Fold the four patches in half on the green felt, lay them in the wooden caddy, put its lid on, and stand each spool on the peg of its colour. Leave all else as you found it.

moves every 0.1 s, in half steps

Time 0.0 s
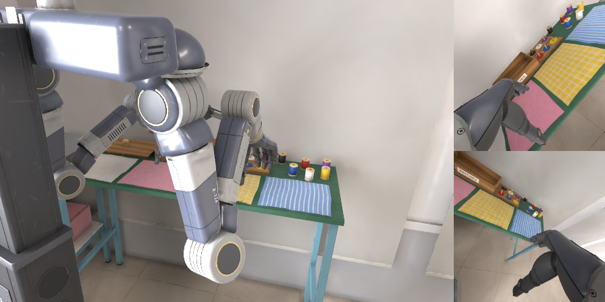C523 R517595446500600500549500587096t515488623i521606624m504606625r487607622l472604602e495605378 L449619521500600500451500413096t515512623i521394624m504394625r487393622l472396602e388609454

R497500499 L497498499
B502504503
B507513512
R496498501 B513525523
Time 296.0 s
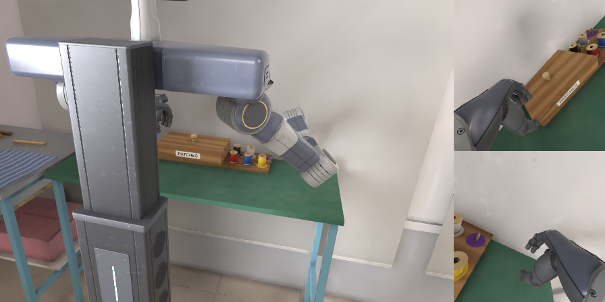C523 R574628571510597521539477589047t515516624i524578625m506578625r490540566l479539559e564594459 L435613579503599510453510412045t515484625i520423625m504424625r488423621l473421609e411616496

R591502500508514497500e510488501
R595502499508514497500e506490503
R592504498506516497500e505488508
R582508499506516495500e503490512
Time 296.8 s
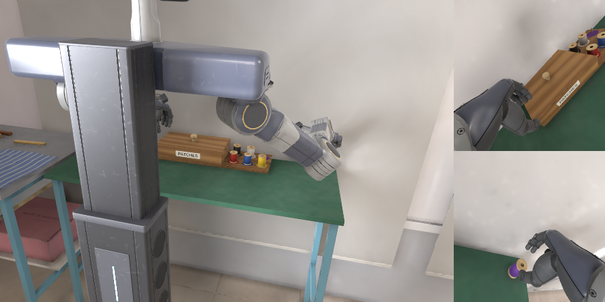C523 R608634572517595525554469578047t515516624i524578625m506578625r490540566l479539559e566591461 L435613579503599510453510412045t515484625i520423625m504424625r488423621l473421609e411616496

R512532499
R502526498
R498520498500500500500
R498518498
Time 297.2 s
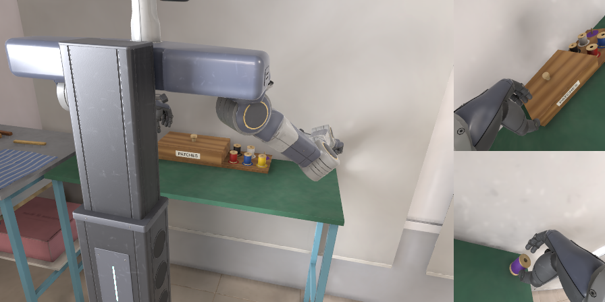C523 R610640572518595525555469578047t515516624i524578625m506578625r490540566l479539559e564592463 L435613579503599510453510412045t515484625i520423625m504424625r488423621l473421609e411616496

R498516498
R498512498
R498510498
R498510498
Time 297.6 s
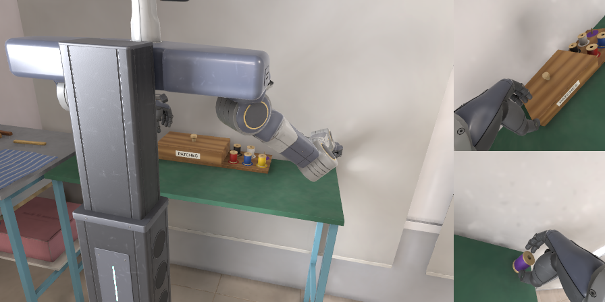C523 R610644572518595525555469578047t515516624i524578625m506578625r490540566l479539559e563593464 L435613579503599510453510412045t515484625i520423625m504424625r488423621l473421609e411616496

R498506498
R498504498
hold
hold
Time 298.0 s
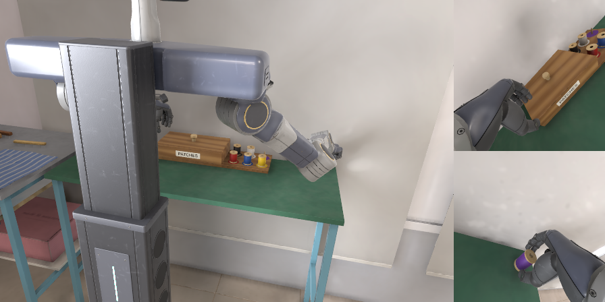C523 R610645572518595525555469578047t515516624i524578625m506578625r490540566l479539559e563593464 L435613579503599510453510412045t515484625i520423625m504424625r488423621l473421609e411616496

hold
hold
hold
R498496498
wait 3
Rt500506500i500495500m500495500
hold
Ri500495500m500495500
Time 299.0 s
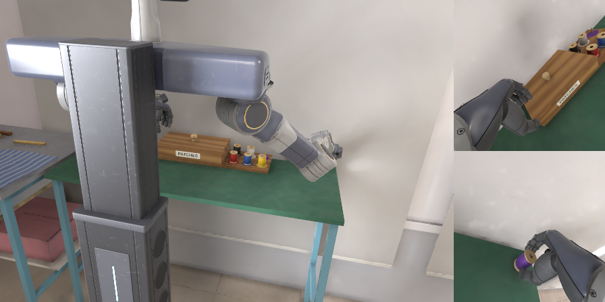C523 R610645572518595525555469578038t515520624i524573625m506574625r490540566l479539559e563593464 L435613579503599510453510412045t515484625i520423625m504424625r488423621l473421609e411616496

Rt500504500i500495500m500495500
Rt500504500i500495500m500495500
Rt500504500i500495500m500495500
Rt500499500i500498500m500495500
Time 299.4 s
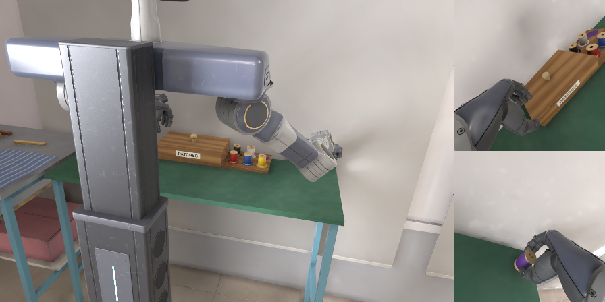C523 R610645572518595525555469578031t515523625i524569626m506569625r490540566l479539559e563593464 L435613579503599510453510412045t515484625i520423625m504424625r488423621l473421609e411616496

Rt500503500m500499500
Rt500508498i499498499m500498499r500500498l500500499
Rt501513497i499496499m500497498r500500497l500500497
Ri499495499m500496498
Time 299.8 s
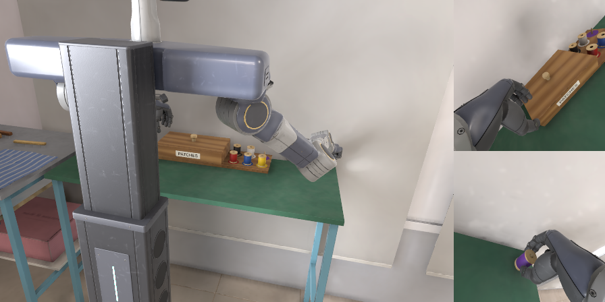C523 R610645572518595525555469578029t516525624i523569625m506569625r490540564l479539557e563593464 L435613579503599510453510412045t515484625i520423625m504424625r488423621l473421609e411616496

Ri500494499m500494498r500500497l501500497
Rt500510498i500493499r500500497
Rl501501498
Ri499494499r500500497l500500498
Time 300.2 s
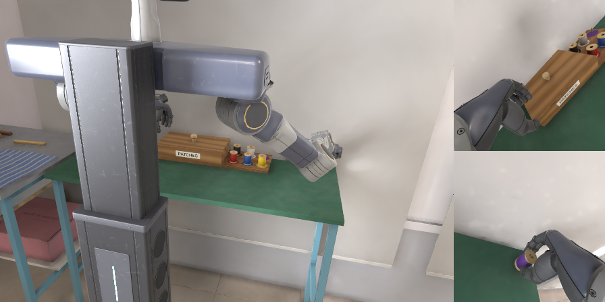C523 R610645572518595525555469578028t515525624i524567625m506568625r491540561l479540555e563593464 L435613579503599510453510412045t515484625i520423625m504424625r488423621l473421609e411616496

R498494498
R498488498t501511498i499495499r499501497l500500498
R498482498
R496478498
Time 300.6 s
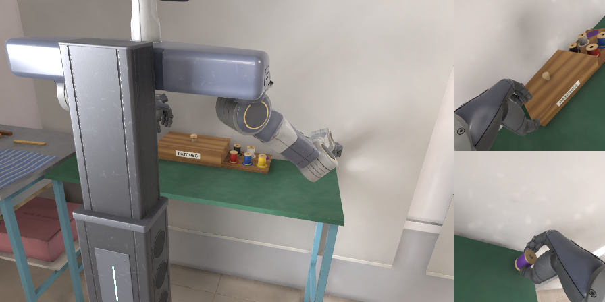C523 R609643572518595525555469578028t515525624i524567626m506568625r490541558l479540552e563593463 L435613579503599510453510412045t515484625i520423625m504424625r488423621l473421609e411616496

R496476498r500501499l500501499
R496474498
R496470498
R492464497500496500500m500495499r500501499l500501499
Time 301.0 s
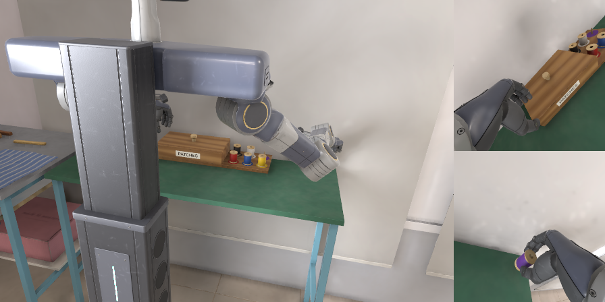C523 R609638572518595525555469578028t515525624i524567626m506568625r490541557l478541552e564592462 L435613579503599510453510412045t515484625i520423625m504424625r488423621l473421609e411616496

R486460498500494500500e513486492
R477460497500492500500e513486490
R470466499500492500500
R460474504500490500500
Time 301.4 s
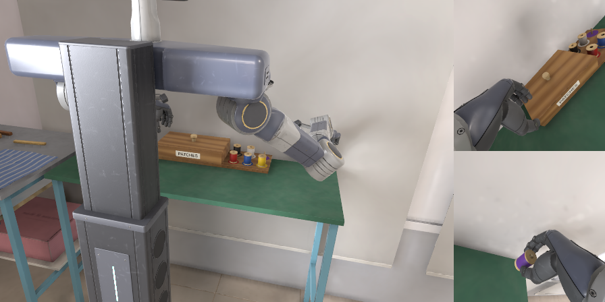C523 R604629572516595527550469581028t515525624i524567626m506568625r490542556l478542551e567590460 L435613579503599510453510412045t515484625i520423625m504424625r488423621l473421609e411616496

R447482510498488500500
R431486516498488500500
R416488522498488502500
R406488525498488502500e492502519
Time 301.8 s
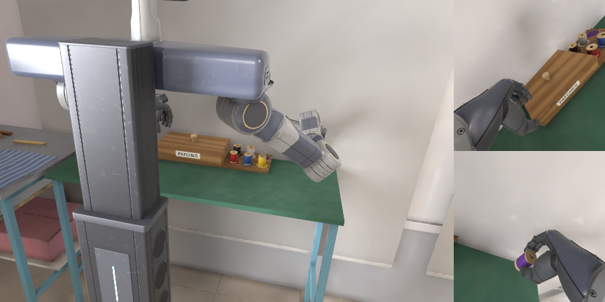C523 R588627576513596527542471586028t515525624i524567626m506568625r490542556l478542551e565592461 L435613579503599510453510412045t515484625i520423625m504424625r488423621l473421609e411616496

R404490525498486500500e491500523
R408494524498486500500e487502524
R410498524498486502500e485500528
R410498526500488500500e483500530
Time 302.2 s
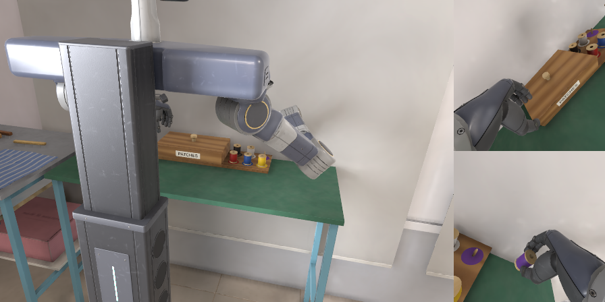C523 R568626582510596526533472590028t515525624i524567626m506568625r490542556l478542551e563592466 L435613579503599510453510412045t515484625i520423625m504424625r488423621l473421609e411616496

R412500526500488500500e482498534
R416502526498488502500
R430502522498488500500
R443504516498488500500
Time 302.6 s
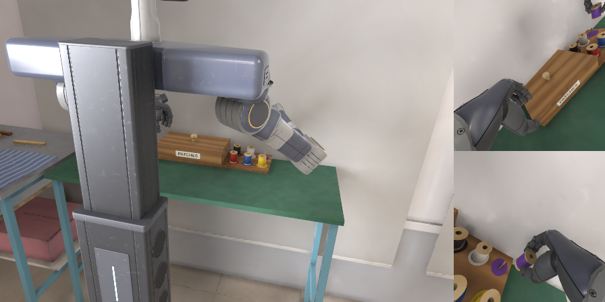C523 R551627588507596526525473593028t515525624i524567626m506568625r490542556l478542551e559592472 L435613579503599510453510412045t515484625i520423625m504424625r488423621l473421609e411616496

R459504511500492500500
R472506505500496500500
R482510502
R488514501
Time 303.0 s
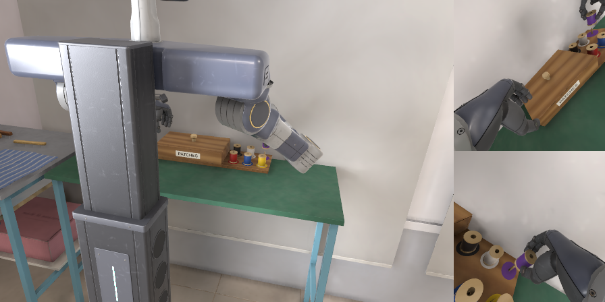C523 R545629589506596526522473594028t515525624i524567626m506568625r490542556l478542551e556593475 L435613579503599510453510412045t515484625i520423625m504424625r488423621l473421609e411616496

R490514501
R492514499
R496510498
hold
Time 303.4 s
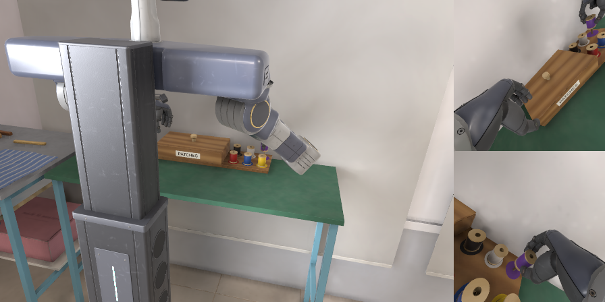C523 R544632590506596526522473594028t515525624i524567626m506568625r490542556l478542551e555594475 L435613579503599510453510412045t515484625i520423625m504424625r488423621l473421609e411616496

Rt502511497r499501500
hold
hold
hold
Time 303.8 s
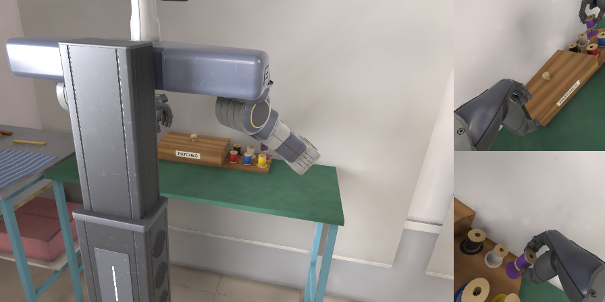C523 R544632590506596526522473594028t516525624i524567626m506568625r489543556l478542551e555594475 L435613579503599510453510412045t515484625i520423625m504424625r488423621l473421609e411616496

R502498500
R502500500
R502502500
R502504500
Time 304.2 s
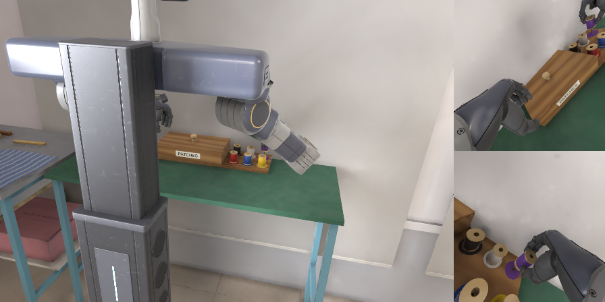C523 R545633590506596526522473594028t516525624i524567626m506568625r489543556l478542551e555594475 L435613579503599510453510412045t515484625i520423625m504424625r488423621l473421609e411616496

R500508498
R498510498
R500512498
R500514498
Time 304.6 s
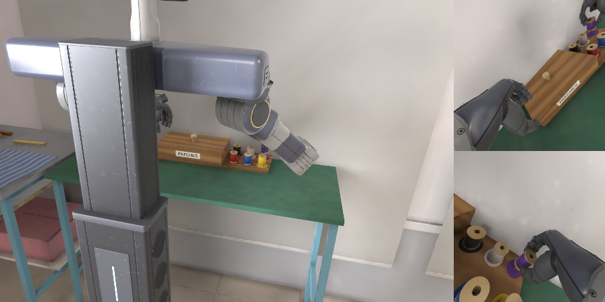C523 R545635590506596526522473594028t516525624i524567626m506568625r489543556l478542551e554595475 L435613579503599510453510412045t515484625i520423625m504424625r488423621l473421609e411616496

R498514496e500500502
R498514496
R500514498
R500516498
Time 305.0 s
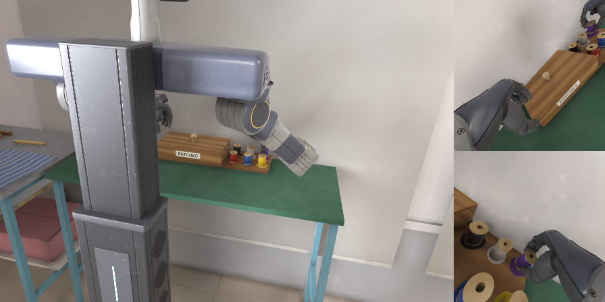C523 R545638590506596526522473594028t516525624i524567626m506568625r489543556l478542551e554595475 L435613579503599510453510412045t515484625i520423625m504424625r488423621l473421609e411616496

R500516498
R498516498t500511498i499494498m500495498
hold
R500502498
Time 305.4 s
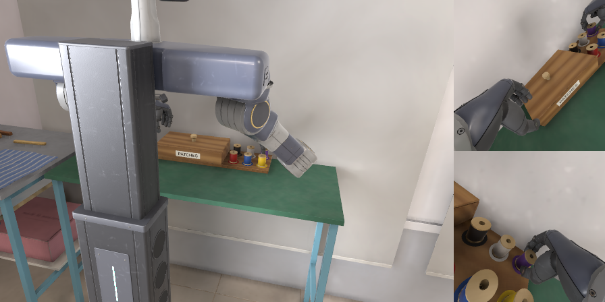C523 R545641590506596526522473594028t516525624i524567625m506568625r489543556l478542551e553596475 L435613579503599510453510412045t515484625i520423625m504424625r488423621l473421609e411616496

hold
hold
Rt500508498i499496499m500496499
Rt500503500i500499500m500499500
Rt500499500i500501500m500501500
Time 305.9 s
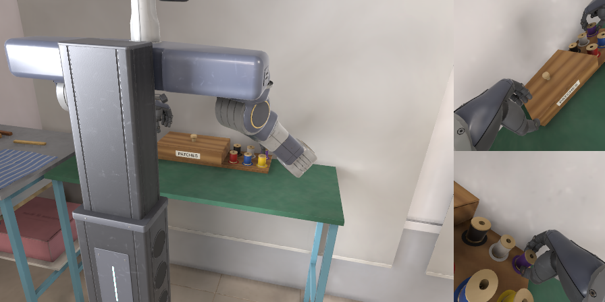C523 R545642590506596526522473594029t516524624i524568625m506568625r489543556l478542551e553596475 L435613579503599510453510412045t515484625i520423625m504424625r488423621l473421609e411616496

Rt500498500i500502500m500502500
Rt500497500i500503500m500503500
Rt500497500i500503500m500503500
Rr500500501l500500501
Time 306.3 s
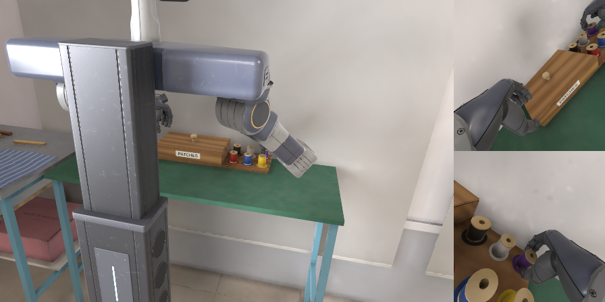C523 R545642590506596526522474594036t516521624i524571625m506572625r489543556l478542551e553596475 L435613579503599510453510412045t515484625i520423625m504424625r488423621l473421609e411616496

R498496498i500502500r500498503l500498504
Rm500501500r501497504l500499503
Rr501497504l501498505
Rt499500500r500499506l501500503
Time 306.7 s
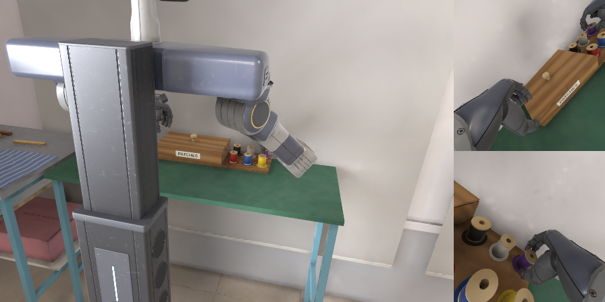C523 R545642590506596526522473594038t516520624i524573625m506573625r490540560l478540555e553596475 L435613579503599510453510412045t515484625i520423625m504424625r488423621l473421609e411616496

R500496498l500500503
R500494498l500500502
R500490498
R498484498r500500501
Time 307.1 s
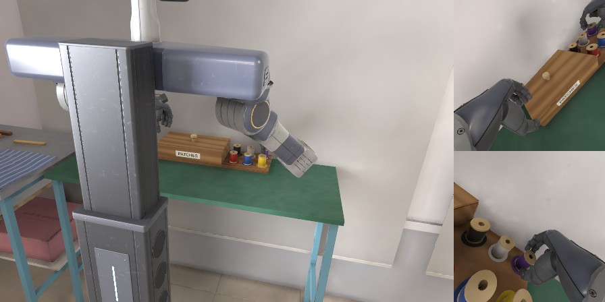C523 R545640590506596526522473594038t515520624i524573625m506573625r490540565l478540558e553596475 L435613579503599510453510412045t515484625i520423625m504424625r488423621l473421609e411616496

R500472498502500500500l501500501
R500462496504500500500
R497456490504500500500
R496458484l500499501
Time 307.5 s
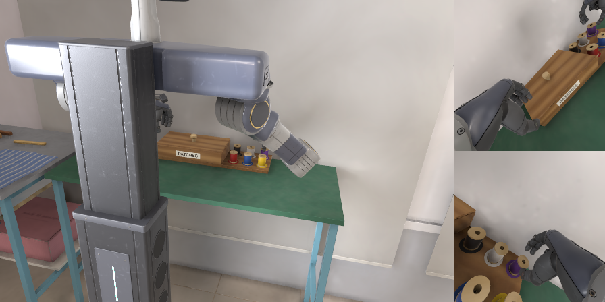C523 R544632589507596528522471593038t515520624i524573625m506573625r490540566l479540559e555595474 L435613579503599510453510412045t515484625i520423625m504424625r488423621l473421609e411616496

R496474486502500500500e511492495
R499490494e506492499
hold
hold
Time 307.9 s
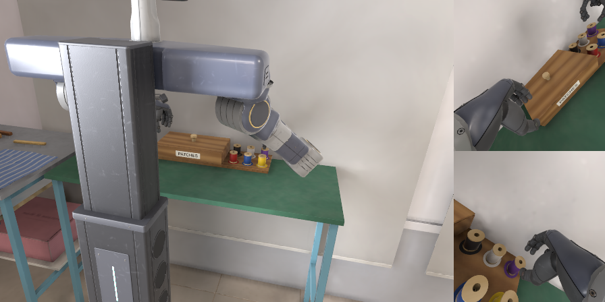C523 R544630588507596529522471593038t515520624i524573625m506573625r490540566l478539560e556594473 L435613579503599510453510412045t515484625i520423625m504424625r488423621l473421609e411616496

hold
hold
R495488491t500492500i500508500m500509500 L496496496t500508500i501492501m500491500r500491500l500491500
R494478483t500484500i500517500m500517500 L493496495502502500500t500517500i501484501m500483500r500484500l500484498
R495472476498500500500t500477500i500523500m500523500 L493494491t500523499i500477500m500479500r500482500l500480495
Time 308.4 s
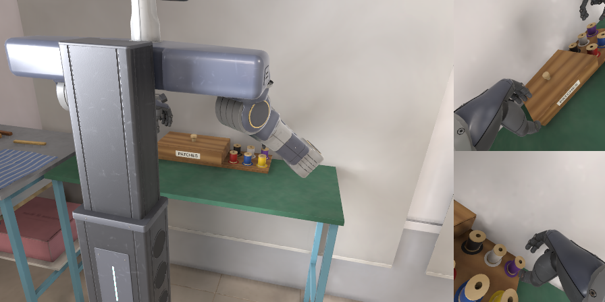C523 R544628587507596529522471593054t515513625i524581626m506582626r490540566l478539560e557595472 L435613579503599511453511413062t515491625i521414626m504415626r487414622l472411609e411616496

R493470473t501478500i499521500m500525500 L491494489502500500500t500520498i500480498m500479499r500482500l500484494
R492466469t500483498i499513499 L489494489502498498500t500513498m500486500
R492466465498500500500i500507499 L489494489504500498500r500493500
R489466459t500496499i500503499 L488492487r500496500
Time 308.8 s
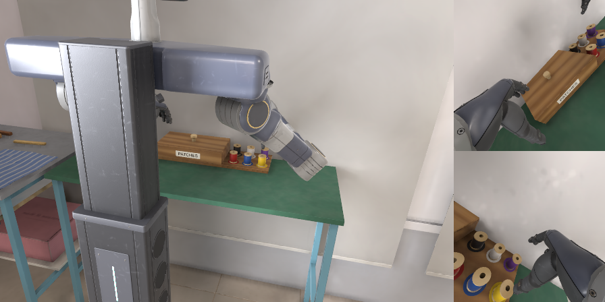C523 R542622581506596528522471593096t515491624i523602626m506606626r490540566l478539560e559595468 L433612577504599512453512412096t515511623i521395624m504394625r487397622l472397603e410617494

R489468455498500500500 L486492483502500500500r500497500
R488468449e513500476 L484490482502498498500
R490468445498500500500e515500472 L482488480504498498500
R489470439e511504469 L479488478
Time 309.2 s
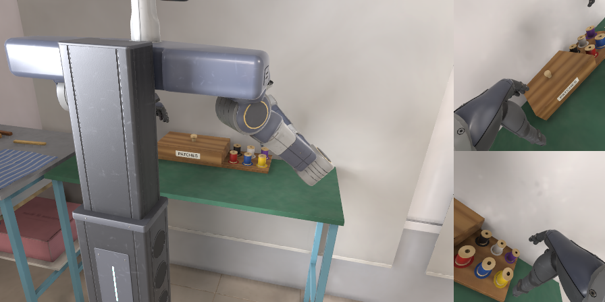C523 R540614569506596527522472594096t515488623i523605624m506607626r490540566l478539560e561596462 L429609574505599515454515413096t515512623i521395624m504393626r487393622l472397603e409618492

R487474437 L477490476502500500500
R487476437498500500500 L479490478502498498500
R487478439 L481490478502498498500
R487482441 L483492478502498500500
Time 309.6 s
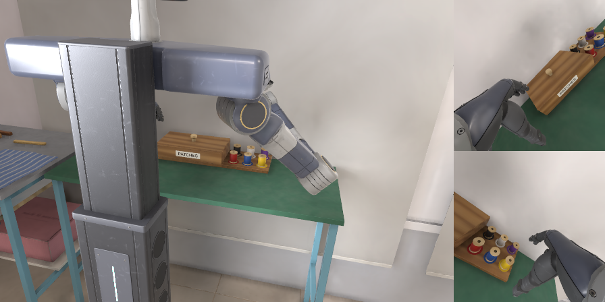C523 R537609556506596526522473594096t515488623i523605624m506607626r490540566l478539560e562599454 L425607569506598516455517412096t515512623i521395624m504393626r487393622l472397603e408619489

R488486443498498500500e505506469 L486494479502498500500
R488488445e505504471 L488494479502498498500
R486488449e499506474 L490494481502498498500
R487490455 L490494483502498498500
